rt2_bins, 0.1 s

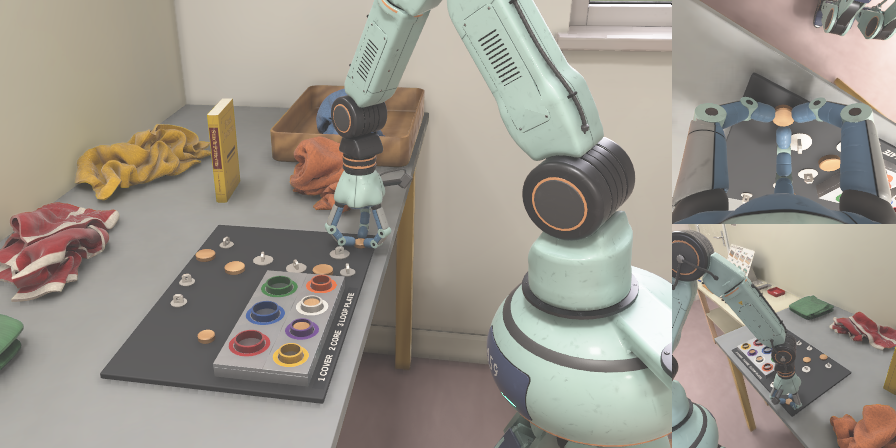R 216 -320 15, 0 0 -100, 41 91 0, 21, tips 0 -19 132, 16 9 132, -15 9 133. Base. Camera 484 840 633, -17 -88 -44, -98 20 -3

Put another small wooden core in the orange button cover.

0 128 128 131 128 128 128 245 128 128 128 128 128 128 128 128 128 128 128 128
